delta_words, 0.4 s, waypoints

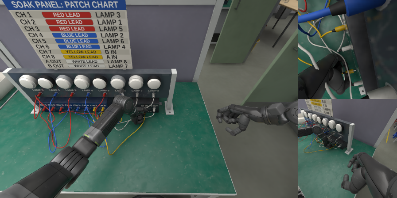R 278 457 278, -46 86 -20, -31 6 95, 13, tips 17 27 106, 17 67 108, 6 44 74, -10 40 66, -21 39 59. L -17 650 486, 80 47 37, 48 -88 9, 1, tips 17 -35 106, 21 -56 108, 6 -46 62, -10 -44 55, -22 -42 51. Base. Head 0 47. Camera 1485, 0 73 68, 100 0 0

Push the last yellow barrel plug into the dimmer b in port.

R right 0 close 1t500500500i500500500m500500499r500500499l500500499 L up 2 away 6 close 1t502489494i500510495m500500500r500500500l501500500
